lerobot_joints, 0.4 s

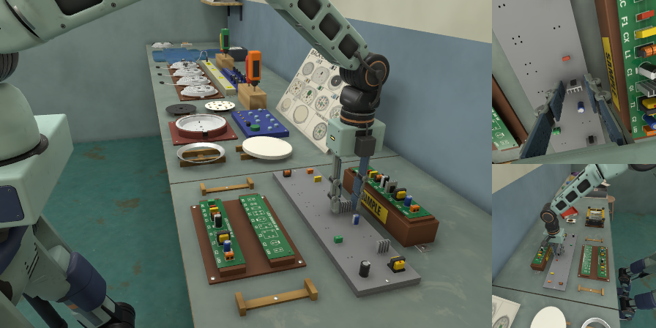R joints 4 62 11 68 -13 51 -82, 655 26 42, 0 -1 -100, 100 4 0, 36. Torso joints 402. Base. Camera 305 -591 467, 18 88 -45, 98 -20 0
{"j1.pos": 3.7, "j2.pos": 62.0, "j3.pos": 11.3, "j4.pos": 68.1, "j5.pos": -13.3, "j6.pos": 50.9, "j7.pos": -82.4, "grip.pos": 26, "t1.pos": 401.6, "forward.pos": 0.0, "left.pos": 0.0, "turn_left.pos": 0.0}

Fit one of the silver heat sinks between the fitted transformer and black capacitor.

{"j1.pos": 3.9, "j2.pos": 62.0, "j3.pos": 11.5, "j4.pos": 68.0, "j5.pos": -13.1, "j6.pos": 51.0, "j7.pos": -82.7, "grip.pos": 11, "t1.pos": 401.6, "forward.pos": -0.1, "left.pos": 0.0, "turn_left.pos": 0.0}
